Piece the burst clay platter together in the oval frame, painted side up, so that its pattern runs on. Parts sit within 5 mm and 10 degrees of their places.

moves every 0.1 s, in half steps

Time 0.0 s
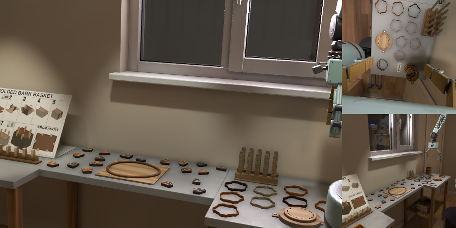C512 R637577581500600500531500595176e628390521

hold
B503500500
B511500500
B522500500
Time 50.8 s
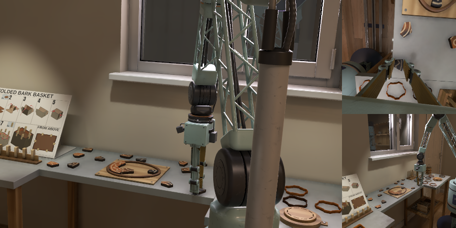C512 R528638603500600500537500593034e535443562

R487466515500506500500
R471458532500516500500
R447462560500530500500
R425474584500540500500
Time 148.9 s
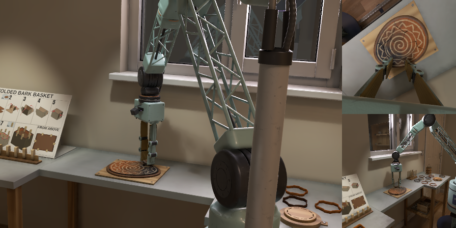C512 R479632659500600500447500585047e509462584

R500502500
R500508500
R500512500
R500510500
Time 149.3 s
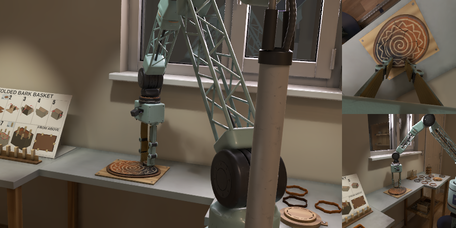C512 R479633659500600500447500585047e509463584

R500506500
R500504500
R500504500
R500504500
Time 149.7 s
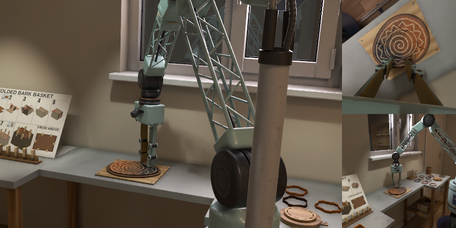C512 R479635659500600500447500585047e509463585

R500502500500500500510
R500500500500500500507
hold
hold
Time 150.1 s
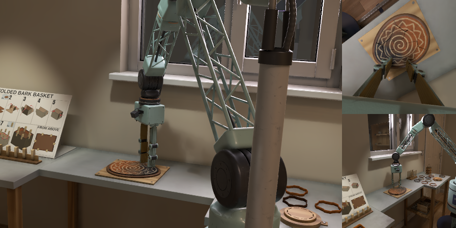C512 R479635659500600500447500585054e509464585

R499496498
R499488498
R498470496500500500520
R496444488
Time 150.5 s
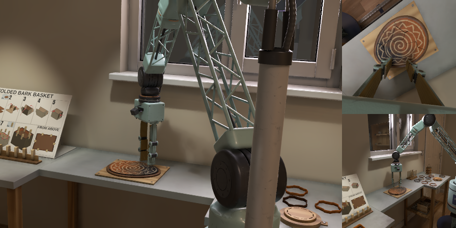C512 R479631659500600500447500585061e509462583

R492426475
R489418459
R488434457500500500500
R490458467
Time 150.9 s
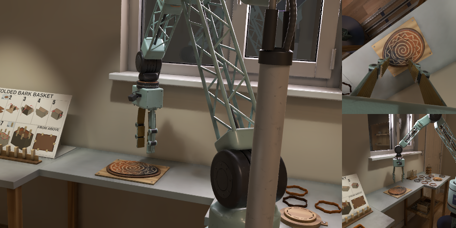C512 R477616651500600501447499585074e511452571

R494484483
R496498493
hold
hold
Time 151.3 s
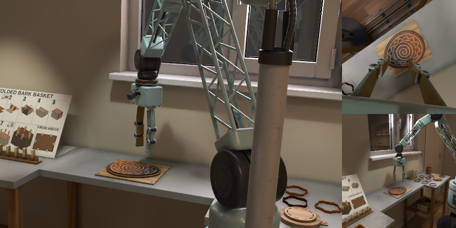C512 R476615650500600501447500585074e511451569

hold
hold
hold
hold
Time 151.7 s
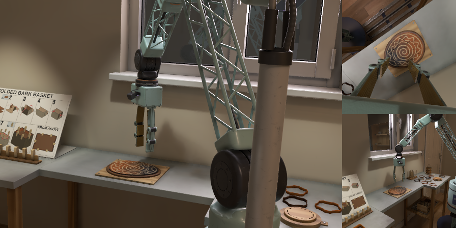C512 R476615650500600500447500585074e511451569

hold
hold
hold
hold
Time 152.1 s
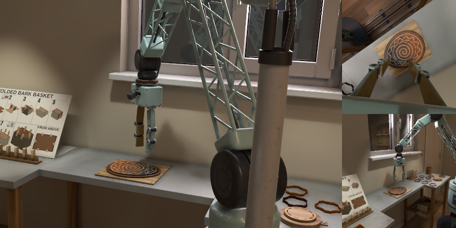C512 R476615650500600500447500585074e511451569

done
